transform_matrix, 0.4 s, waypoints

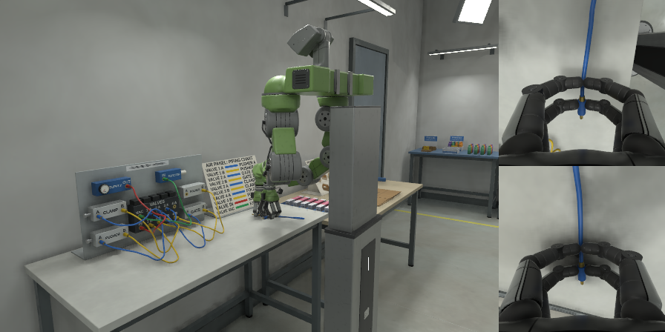R 509 -221 -1, 0 0 -100, -38 92 0, 0, tips 18 -8 132, 18 7 131, -18 11 129, -18 -12 130. L 348 -88 55, 0 0 -100, -99 16 0, 0, tips 18 9 131, 18 -6 131, -18 -11 129, -18 12 130. Base. Camera -610 1202 578, 63 -76 -16, -77 -64 -2
right matrix: -0.923 -0.385 0.003 0.509 -0.385 0.923 0.000 -0.221 -0.003 -0.001 -1.000 -0.001; gripper: 0.000; thumb: 0.018 -0.008 0.132; index: 0.018 0.007 0.131; middle: -0.018 0.011 0.129; ring: -0.018 -0.012 0.130
left matrix: -0.160 -0.987 0.004 0.348 -0.987 0.160 0.002 -0.088 -0.002 -0.003 -1.000 0.055; gripper: 0.000; thumb: 0.018 0.009 0.131; index: 0.018 -0.006 0.131; middle: -0.018 -0.011 0.129; ring: -0.018 0.012 0.130
base: 0.000 0.000 0.000

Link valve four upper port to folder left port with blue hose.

right matrix: -0.923 -0.384 0.003 0.509 -0.384 0.923 0.001 -0.221 -0.003 -0.001 -1.000 0.033; thumb: 0.018 0.014 0.113; index: 0.018 -0.025 0.102; middle: -0.018 -0.018 0.106; ring: -0.018 0.018 0.106
left matrix: -0.160 -0.987 0.003 0.349 -0.987 0.160 0.002 -0.088 -0.002 -0.003 -1.000 0.055; thumb: 0.018 -0.013 0.113; index: 0.018 0.025 0.101; middle: -0.018 0.017 0.106; ring: -0.018 -0.017 0.106
